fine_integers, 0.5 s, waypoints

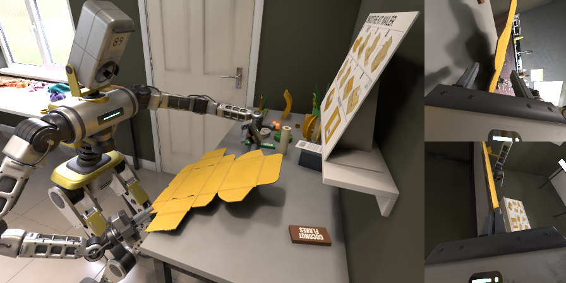R 326 -87 784, 47 83 29, -45 -5 89, 2. L 548 278 921, 14 -96 -24, -43 -28 86, 70. Base. Camera 795 -565 1407, -39 79 -47, 89 45 2
32600,-8719,78368,1109,15365,18796,208,54794,27836,92079,18146,-3136,4492,6951,0,0,0

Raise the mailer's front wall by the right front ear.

32629,-8736,78340,1162,15397,18764,27,55250,20042,91083,15836,-3218,3602,1926,-11,2,2
